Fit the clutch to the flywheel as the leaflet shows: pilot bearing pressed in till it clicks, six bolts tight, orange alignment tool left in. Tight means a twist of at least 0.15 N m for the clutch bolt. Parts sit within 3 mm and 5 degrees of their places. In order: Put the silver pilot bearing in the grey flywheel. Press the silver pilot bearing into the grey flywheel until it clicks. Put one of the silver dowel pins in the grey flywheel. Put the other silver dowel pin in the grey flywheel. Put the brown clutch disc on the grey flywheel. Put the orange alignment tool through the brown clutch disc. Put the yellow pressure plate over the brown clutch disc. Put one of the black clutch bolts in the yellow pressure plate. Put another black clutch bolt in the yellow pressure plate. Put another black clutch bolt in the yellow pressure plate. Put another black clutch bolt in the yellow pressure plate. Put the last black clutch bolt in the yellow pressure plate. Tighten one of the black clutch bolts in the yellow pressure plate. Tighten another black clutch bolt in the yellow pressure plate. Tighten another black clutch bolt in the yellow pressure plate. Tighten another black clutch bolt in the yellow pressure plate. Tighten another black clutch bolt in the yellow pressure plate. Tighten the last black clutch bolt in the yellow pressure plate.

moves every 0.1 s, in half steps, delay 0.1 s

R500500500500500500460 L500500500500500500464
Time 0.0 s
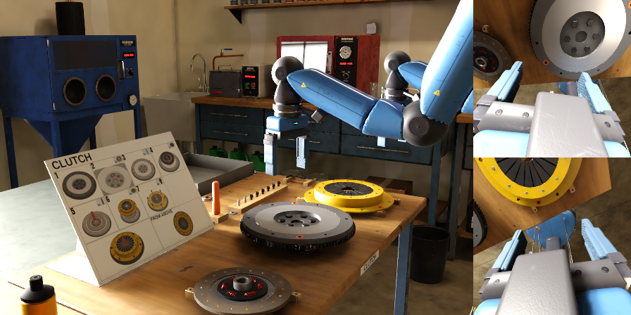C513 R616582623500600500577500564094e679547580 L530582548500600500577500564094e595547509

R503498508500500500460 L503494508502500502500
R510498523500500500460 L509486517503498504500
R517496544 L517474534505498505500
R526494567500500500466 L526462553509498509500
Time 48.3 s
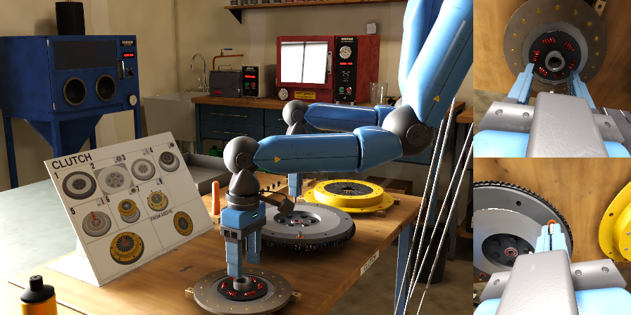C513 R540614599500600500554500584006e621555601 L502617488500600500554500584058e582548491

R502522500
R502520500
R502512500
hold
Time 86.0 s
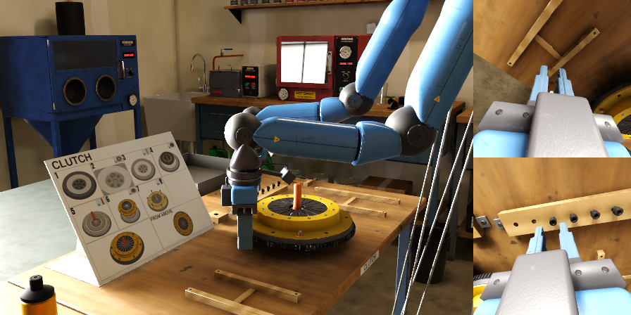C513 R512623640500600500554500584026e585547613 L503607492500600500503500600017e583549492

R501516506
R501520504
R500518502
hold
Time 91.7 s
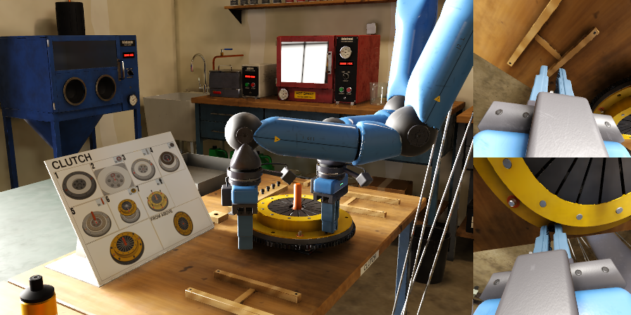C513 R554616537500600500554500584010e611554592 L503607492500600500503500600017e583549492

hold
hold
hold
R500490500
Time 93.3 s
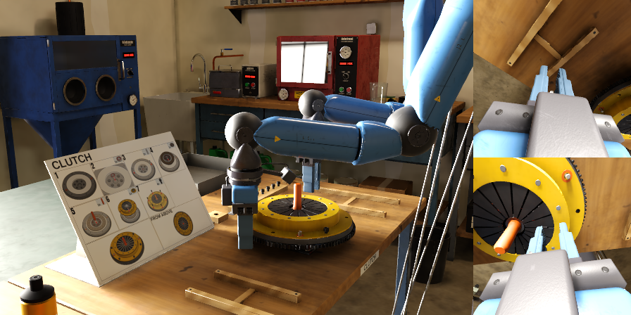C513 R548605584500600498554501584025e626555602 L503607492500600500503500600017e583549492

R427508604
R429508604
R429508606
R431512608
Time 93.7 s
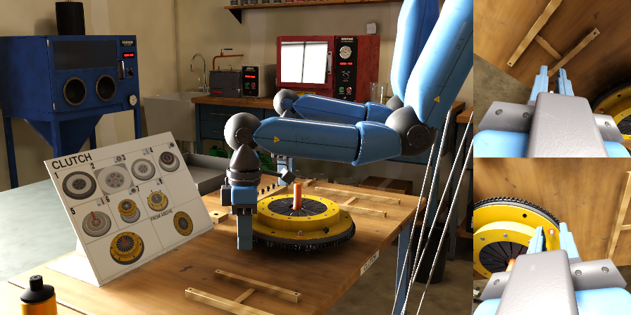C513 R533607607501600498554501584025e614555601 L503607492500600500503500600017e583549492

R437518607
R444528608
R450536611
R458540608
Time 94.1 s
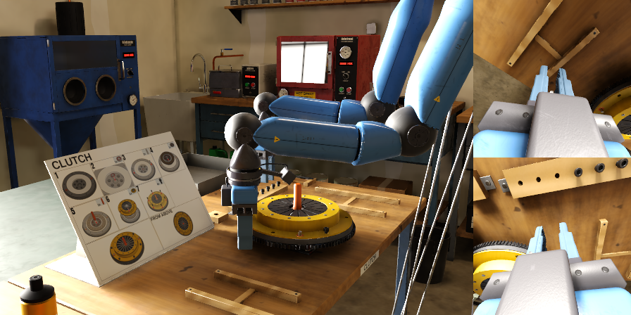C513 R520612631501600499554501584025e598552607 L503607492500600500503500600017e583549492

R462538597502500502500
R473536573
R486534539
R496526513
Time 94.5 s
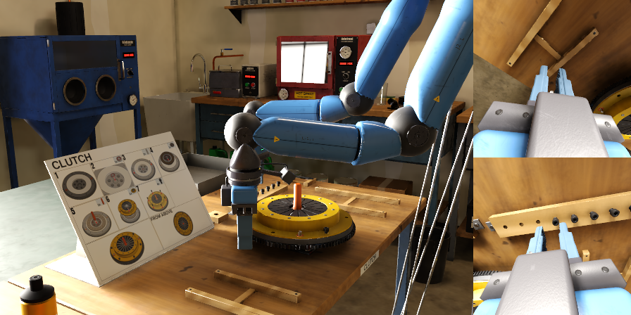C513 R514621649500600499554501584025e586547616 L503607492500600500503500600017e583549492

R499512504
hold
hold
hold
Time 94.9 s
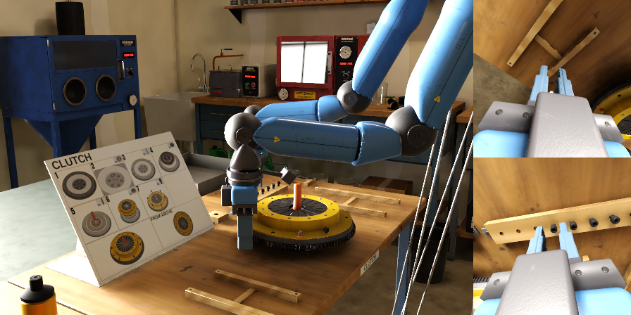C513 R514623650500600500554500584025e584546617 L503607492500600500503500600017e583549492

R500508502
R501516504
R498520502
R500518500
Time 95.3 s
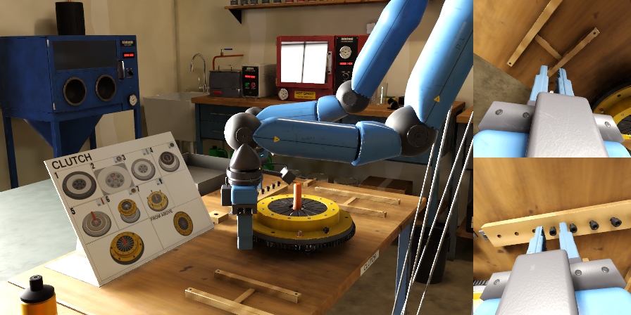C513 R514626650500600500554500584025e584546617 L503607492500600500503500600017e583549492

R500510500
hold
hold
R500498500500500500474
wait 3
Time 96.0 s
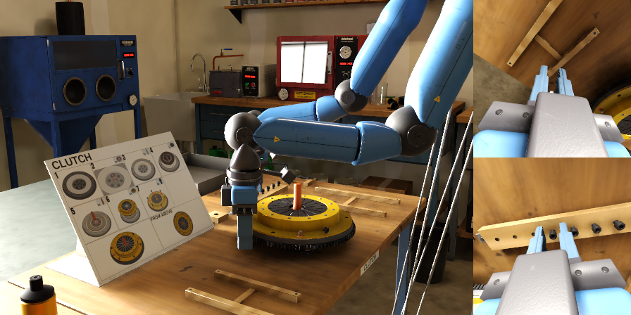C513 R514628650500600500554500584025e583545618 L503607492500600500503500600017e583549492

hold
hold
hold
hold
R500482500
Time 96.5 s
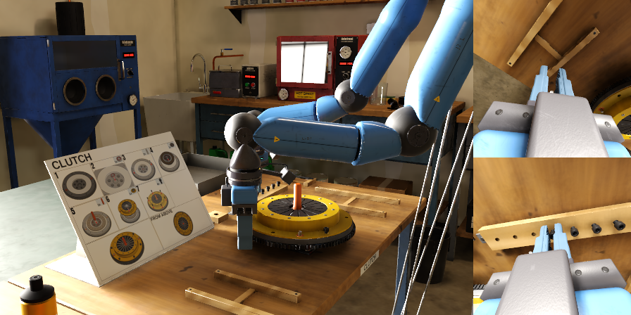C513 R513628650500600500554500584010e583545618 L503607492500600500503500600017e583549492

R501462496
R504444473
R506432445
R506426420500498500500
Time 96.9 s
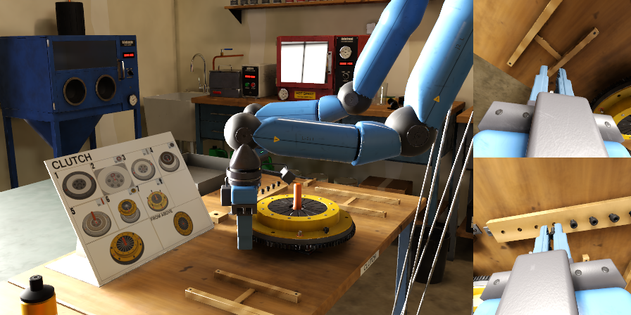C513 R514620648500600500554500584010e586547616 L503607492500600500503500600017e583549492

R507432402500494500500
R509454385500486498500
R508476377500480498500
R509490373498478498500
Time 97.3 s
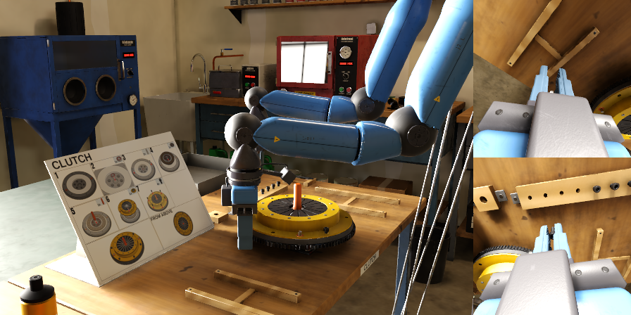C513 R515606628500600501550500587010e592551607 L503607492500600500503500600017e583549492

R509496373498476500500
R509498373498474500500
R509496371498474500500
R511496371500474498500
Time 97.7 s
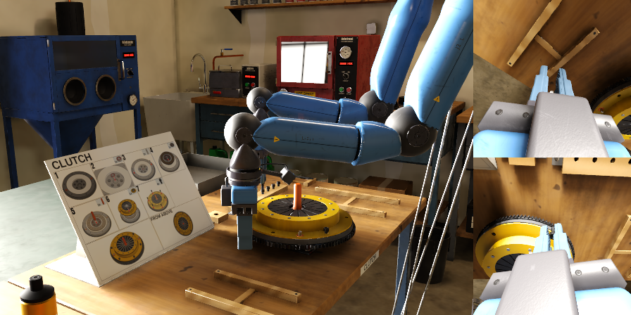C513 R516605600500600501533500594010e596552600 L503607492500600500503500600017e583549492

R509498371500474498500
R507498372498474500500
R507496372498476500500
R509496373498474500500
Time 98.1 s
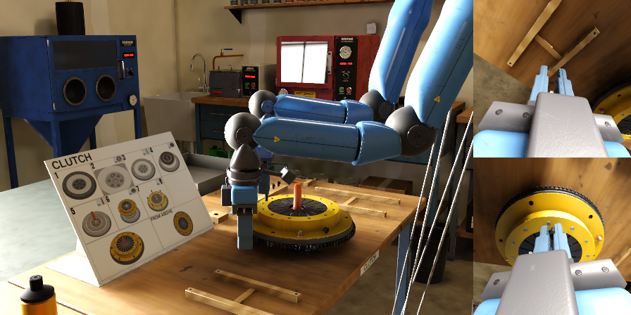C513 R517604572500600501514499599010e594551593 L503607492500600500503500600017e583549492

R509498375498474500500
R508512392498478500500
R507526414498484500500
R505536451
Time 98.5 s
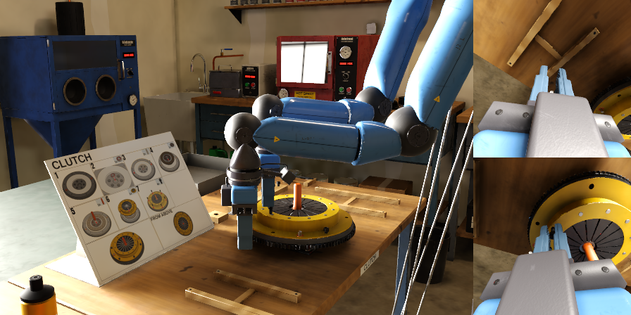C513 R518605546500600501496499600010e589548584 L503607492500600500503500600017e583549492

R502536484500496500500
R500522500
hold
hold
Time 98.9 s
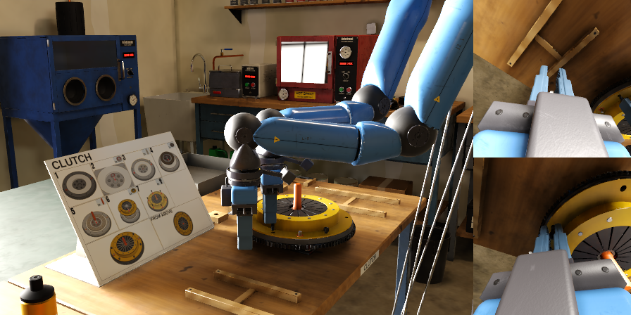C513 R518611540500600500492500600010e587547581 L503607492500600500503500600017e583549492

hold
R500506500
R500512500
R500516502
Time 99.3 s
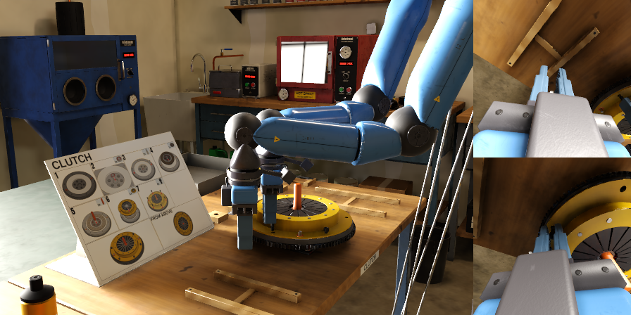C513 R518612540500600500492500600010e587547581 L503607492500600500503500600017e583549492

R500516502
R500516500
R500516500
R502510500
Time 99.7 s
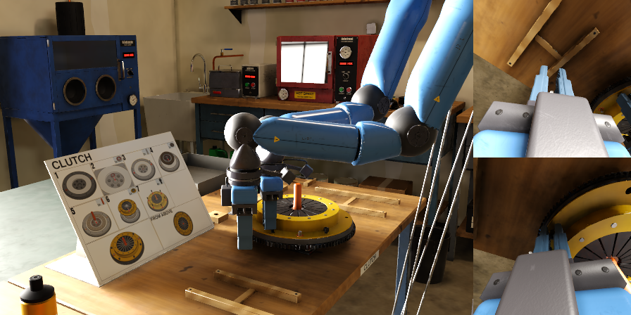C513 R518616540500600500492500600010e586546581 L503607492500600500503500600017e583549492

hold
hold
R500504500500500500510
R500504500500500500507
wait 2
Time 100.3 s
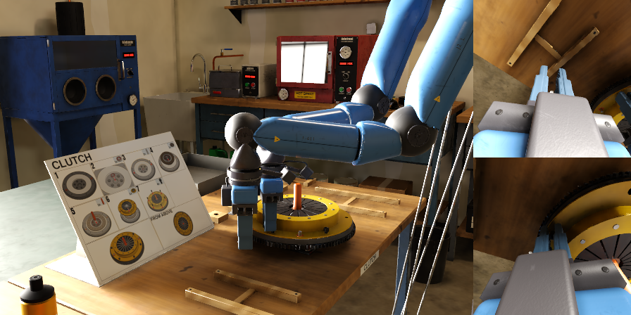C513 R518616540500600500492500600010e586546581 L503607492500600500503500600017e583549492

hold
hold
hold
R502484500
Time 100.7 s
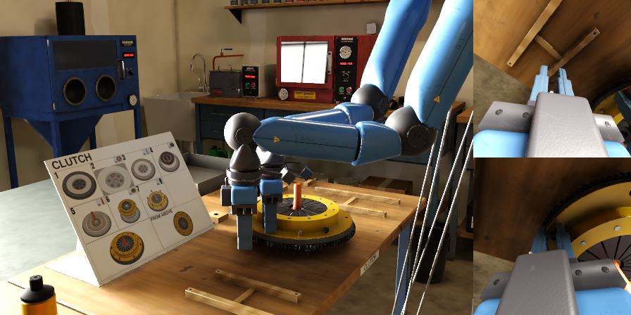C513 R518617540500600500492500600017e586546581 L503607492500600500503500600017e583549492

R502466502500502500508
R500446514500504500500
R499438531500506500500
R498460567500514500500
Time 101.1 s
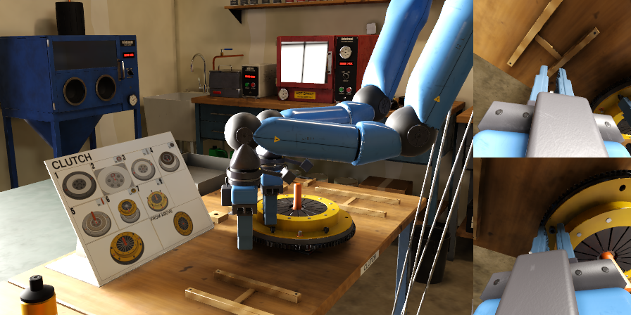C513 R518610541500600500493500600017e588547582 L503607492500600500503500600017e583549492

R498490604500522498500
R498504620500524498500
R498506622500526500500
R498506622500526500500
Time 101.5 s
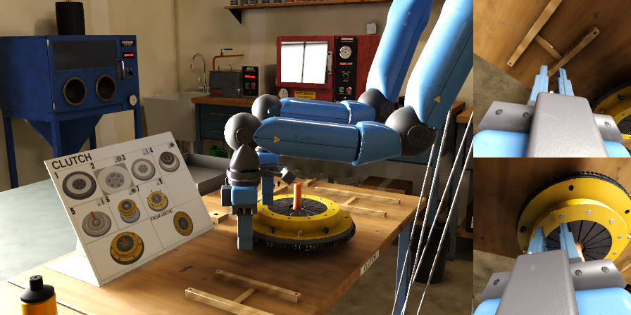C513 R518605557500600500505500600025e593550590 L503607492500600500503500600017e583549492

R498506620502526500500
R498506620502526500500
R498506620502524500500
R498506620502524500500
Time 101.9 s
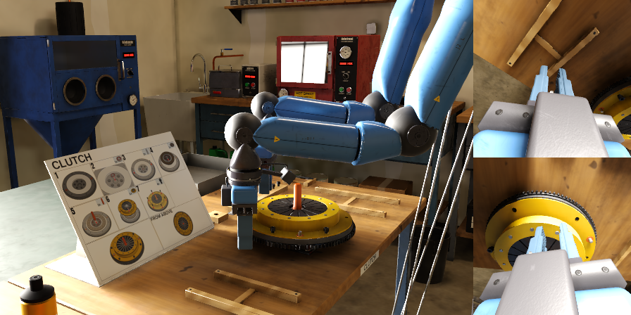C513 R518606587500600499527501596025e598552598 L503607492500600500503500600017e583549492

R496504620502526500500
R496506622502526500500
R496508622502524500500
R496514620502520500500
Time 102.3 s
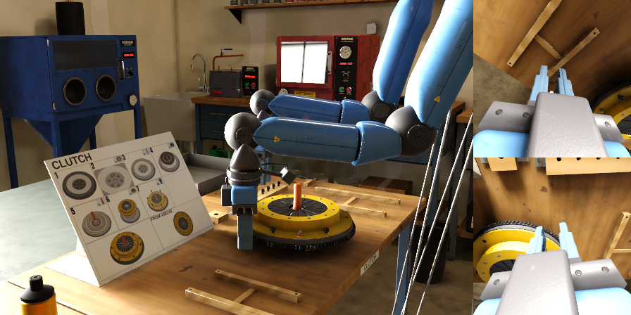C513 R518608613500600499545500590025e598552603 L503607492500600500503500600017e583549492

R498522618502514502500
R497532614
R497538612500502500500
R497538602
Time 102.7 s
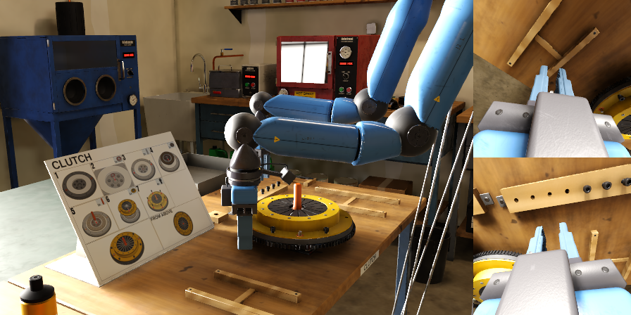C513 R519613639500600500554500584025e593551610 L503607492500600500503500600017e583549492

R497538587502500500500
R498536555
R499530522
R501518504
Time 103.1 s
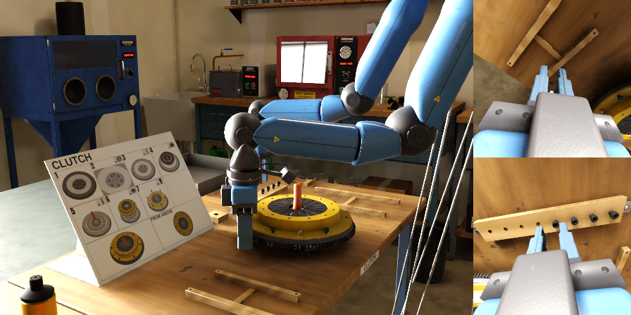C513 R518620656500600499555501584025e587547619 L503607492500600500503500600017e583549492

hold
hold
R500500500
R498502502
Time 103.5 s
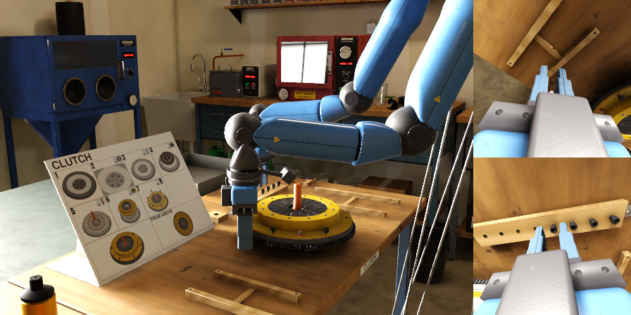C513 R519623657500600500554500584025e586547619 L503607492500600500503500600017e583549492

R498508502
R501516504
R500520502
R500516500
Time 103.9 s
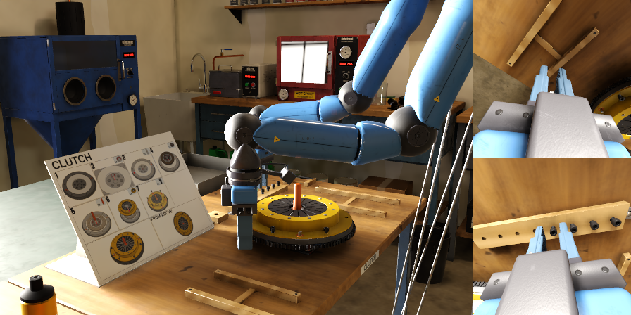C513 R518625658500600500554500584025e586546620 L503607492500600500503500600017e583549492

R500510500
hold
hold
R500498500500500500474
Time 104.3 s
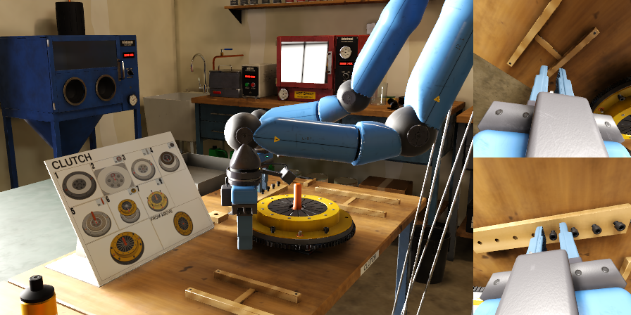C513 R518628658500600500554500584025e585546620 L503607492500600500503500600017e583549492

hold
hold
hold
hold
hold
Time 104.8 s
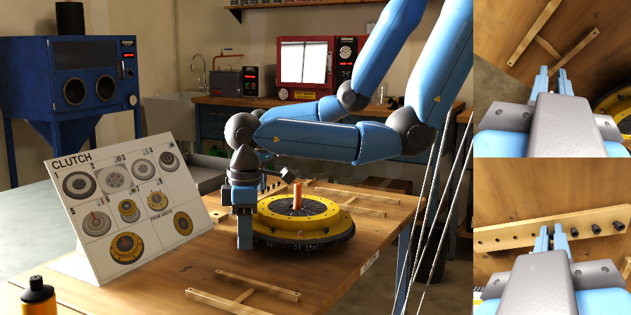C513 R518628658500600500554500584011e585546620 L503607492500600500503500600017e583549492

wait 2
R502484500
R501466496
R497446480
R494430458
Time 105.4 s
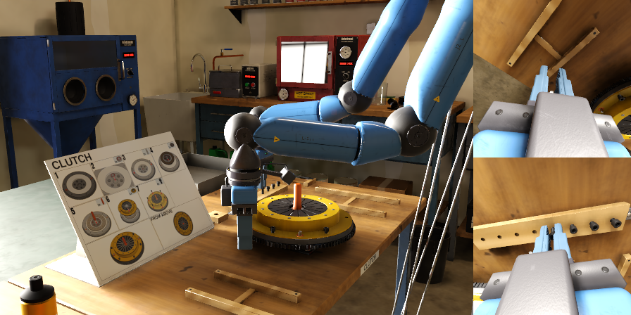C513 R518624658500600500554500584010e586546619 L503607492500600500503500600017e583549492

R492424432500500500500
R489430413
R486452397
R485474387
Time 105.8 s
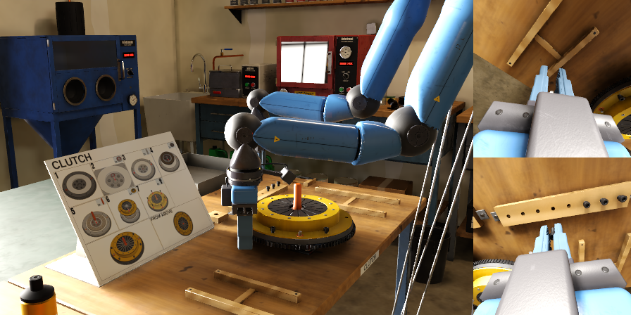C513 R517610647500600500554500584010e590549613 L503607492500600500503500600017e583549492

R484490381
R484494379
R484496379
R484496381
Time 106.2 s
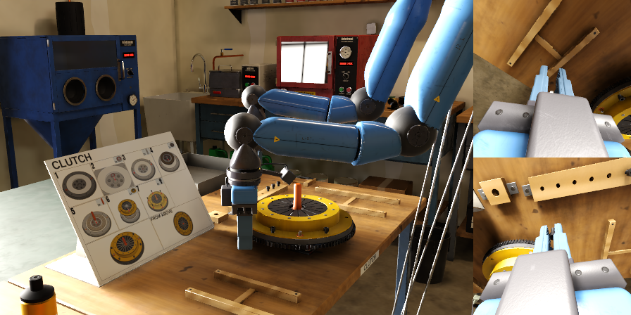C513 R512605619500600501554499584010e591550605 L503607492500600500503500600017e583549492

R484496381
R484496379
R484496379
R484498383
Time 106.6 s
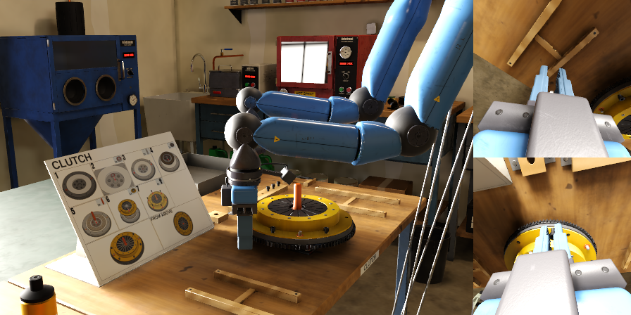C513 R508604593500600501554499584010e588549598 L503607492500600500503500600017e583549492

R487512403
R491528427
R494534460
R498532488
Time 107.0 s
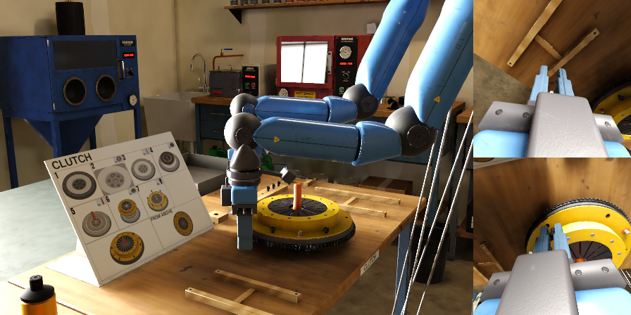C513 R505607572500600500554499584010e582546591 L503607492500600500503500600017e583549492

R500520502
hold
R500500500
hold
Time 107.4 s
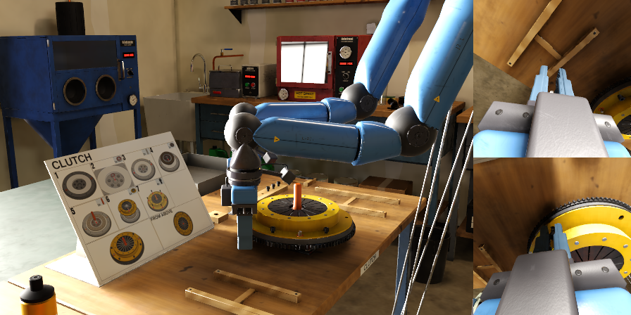C513 R504611570500600500554500584010e581546591 L503607492500600500503500600017e583549492

hold
R502504500
R502512500
R502516500
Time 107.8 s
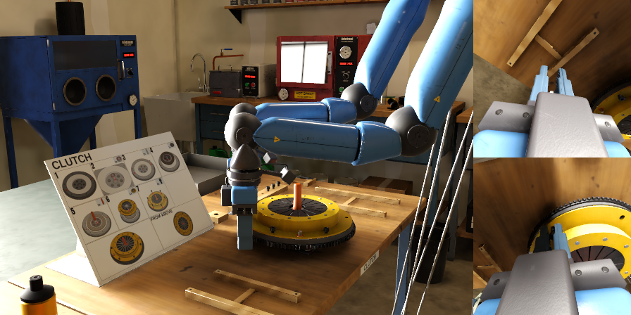C513 R504612570500600500554500584010e581546590 L503607492500600500503500600017e583549492

R500516500
R500516500
R500516500
R500510500
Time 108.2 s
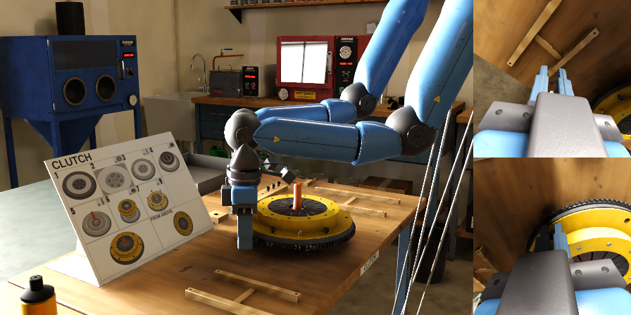C513 R504616570500600500554500584010e581546590 L503607492500600500503500600017e583549492

hold
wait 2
R500506500500500500510
R500506500500500500507
hold
